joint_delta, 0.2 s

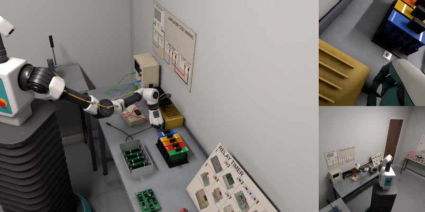R joints 28 39 51 16 -90 124, 403 -629 25, 35 11 -93, -75 -56 -34, 0, tips 17 36 105, 19 57 107, 7 45 63, -10 43 57, -22 41 51. Torso joints 451. Base. Camera -991 -1008 1207, 79 21 -58, 28 -96 3

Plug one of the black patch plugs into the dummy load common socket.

R533495453483518482500t504518490i504482488m500500500r500500499l500501500 B500500500
